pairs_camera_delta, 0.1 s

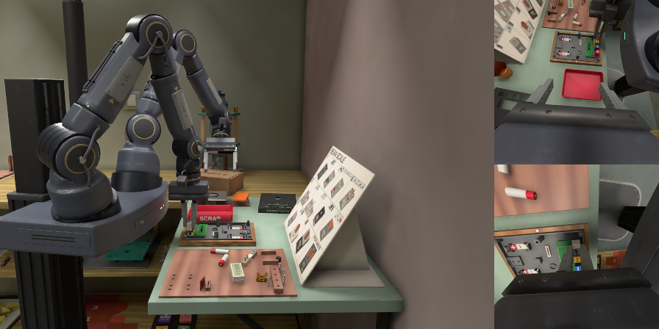R -167 169 1158, -1 98 19, -100 0 -3, 13. L -94 13 1403, 2 83 -56, -100 0 -3, 90. Base. Camera 443, 1 -98 -19

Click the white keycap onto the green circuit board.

R: position x=+1 y=+1 z=+1 grip=-13 | L: position x=+0 y=+0 z=+0 | base forward=+0 left=+0 turn_left=+0.0
